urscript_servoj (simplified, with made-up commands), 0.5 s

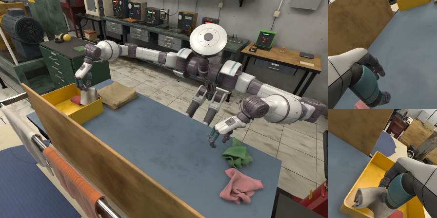R joints 136 75 -84 91 82 -69 18, 797 -555 194, 1 1 -100, 100 -1 1, 3, tips 16 48 151, 30 70 154, 6 72 155. L joints 126 83 -74 120 95 -66 4, 638 358 165, 0 0 -100, -82 57 0, 46, tips 21 -25 153, 30 -91 155, 6 -91 154. Torso joints 265. Base. Camera 1312 462 825, -65 -45 -61, -60 80 5
right: servoj([2.3704, 1.3043, -1.4631, 1.5814, 1.4370, -1.1999, 0.3069])
right: rq_move(249)
right: set_thumb([0.016, 0.048, 0.151])
right: set_index([0.030, 0.070, 0.154])
right: set_middle([0.006, 0.072, 0.155])
left: servoj([2.2045, 1.4401, -1.2930, 2.0995, 1.6641, -1.1598, 0.0728])
left: rq_move(155)
left: set_thumb([0.021, -0.025, 0.153])
left: set_index([0.030, -0.091, 0.155])
left: set_middle([0.006, -0.091, 0.154])
set_torso([0.265])
set_base([0.000, 0.000, 0.0000])

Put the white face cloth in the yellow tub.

right: servoj([2.3691, 1.2410, -1.4801, 1.4939, 1.4682, -1.2817, 0.2725])
right: rq_move(255)
right: set_thumb([0.024, 0.073, 0.141])
right: set_index([0.029, 0.053, 0.147])
right: set_middle([0.006, 0.061, 0.150])
left: servoj([2.2036, 1.4397, -1.2937, 2.0987, 1.6638, -1.1590, 0.0723])
left: rq_move(154)
left: set_middle([0.006, -0.092, 0.154])
